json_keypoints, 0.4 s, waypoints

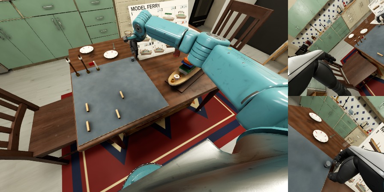R 757 -237 74, -1 0 -100, 100 -8 -1, 27, tips 16 25 124, 24 67 125, 7 67 125. L 417 380 400, 0 0 -100, -100 0 0, 96, tips 15 12 123, 21 -106 124, 4 -106 125. Base. Head -26 54. Camera 202 -31 440, 52 -25 -81, -43 -90 0
{"right": {"points": [758.5, -236.9, 193.8, 733.6, -234.6, 74.0, 780.8, -238.6, 73.5], "thumb": [15.6, 25.0, 124.0], "index": [24.0, 67.4, 125.3], "middle": [6.5, 67.4, 125.2]}, "left": {"points": [417.2, 379.7, 519.5, 359.1, 379.9, 399.6, 475.1, 380.0, 399.5], "thumb": [15.2, 12.0, 123.1], "index": [21.2, -105.7, 124.2], "middle": [4.1, -106.2, 125.3]}, "base": [0.0, 0.0, 0.000], "head": [-0.448, 0.949]}

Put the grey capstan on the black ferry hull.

{"right": {"points": [785.5, -225.8, 178.0, 761.8, -222.4, 58.1, 808.9, -229.7, 58.0], "thumb": [15.5, 25.5, 124.8], "index": [23.9, 68.1, 124.9], "middle": [6.5, 68.6, 125.1]}, "left": {"points": [417.2, 379.8, 519.8, 359.1, 379.9, 399.8, 475.1, 380.0, 399.7]}, "base": [0.1, 0.2, 0.000], "head": [-0.446, 0.950]}
